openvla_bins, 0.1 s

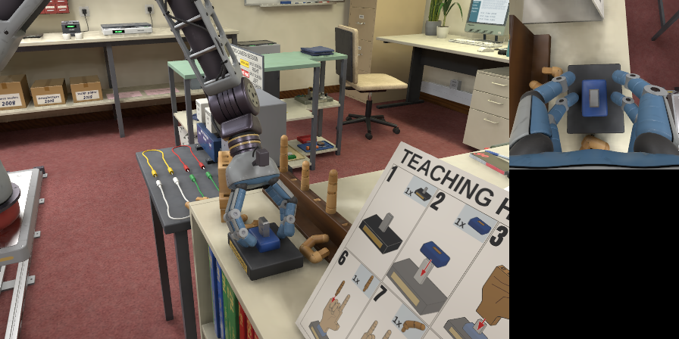R 21 115 740, 24 96 -16, -93 17 -33, 53, tips 18 -34 146, 18 34 147, -18 34 146, -18 -34 147. Camera 460, -1 -91 -41

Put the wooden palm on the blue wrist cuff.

127 124 127 128 128 128 107 128 128 128 128 128 128 128 128 128 128 128 128
